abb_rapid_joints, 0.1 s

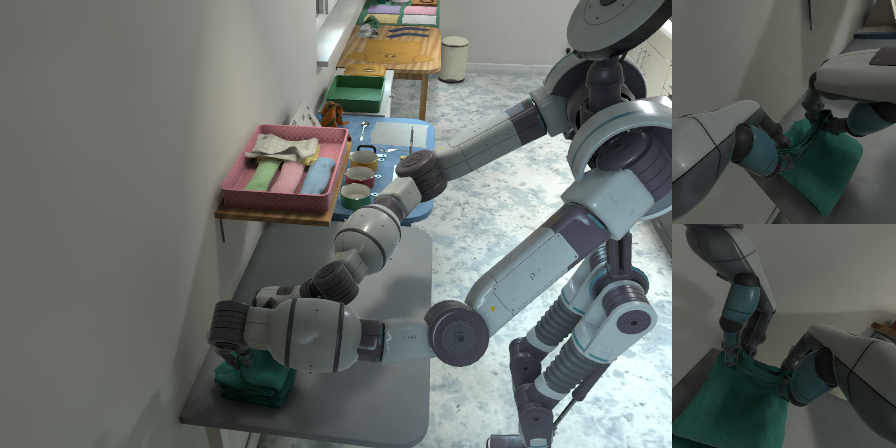R joints 75 -7 -87 62 4 -74 94, 805 287 878, 34 1 -94, 93 -16 34, 0, tips 21 50 151, 28 72 154, 5 70 154. L joints 60 29 -17 53 61 -79 -34, 831 383 873, -23 -14 -96, -83 54 12, 0, tips 24 -48 154, 34 -67 156, 6 -62 154. Torso joints 537. Base. Camera 456 1285 1892, 13 -82 -56, -99 -15 -1
T_ROB_R: MoveAbsJ [74.8,-7.2,-87.1,61.9,3.6,-74.5,93.6], vmax, fine, tool0;
T_ROB_R: g_MoveTo 0.4;
T_ROB_R: Set_thumb [21.3,49.8,151.4];
T_ROB_R: Set_index [28.2,71.7,153.9];
T_ROB_R: Set_middle [5.2,69.6,153.5];
T_ROB_L: MoveAbsJ [59.7,29.2,-17.1,53.0,60.8,-78.8,-33.9], vmax, fine, tool0;
T_ROB_L: g_MoveTo 0.0;
T_ROB_L: Set_thumb [23.9,-47.7,154.2];
T_ROB_L: Set_index [33.5,-67.4,155.5];
T_ROB_L: Set_middle [6.1,-61.7,153.8];
Set_torso [537.4];
Set_base [0.0,0.0,0.0];

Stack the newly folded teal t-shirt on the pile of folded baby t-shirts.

T_ROB_R: MoveAbsJ [74.7,-7.2,-87.1,61.6,3.6,-74.2,93.6], vmax, fine, tool0;
T_ROB_R: g_MoveTo 0.0;
T_ROB_R: Set_thumb [25.0,75.1,140.3];
T_ROB_R: Set_index [28.6,52.4,146.0];
T_ROB_R: Set_middle [6.1,61.1,149.4];
T_ROB_L: MoveAbsJ [59.9,29.0,-17.1,52.5,60.7,-78.7,-34.2], vmax, fine, tool0;
T_ROB_L: Set_thumb [25.4,-82.3,139.3];
T_ROB_L: Set_index [29.1,-44.6,145.2];
T_ROB_L: Set_middle [6.5,-52.0,149.3];
Set_base [0.1,0.0,0.0];
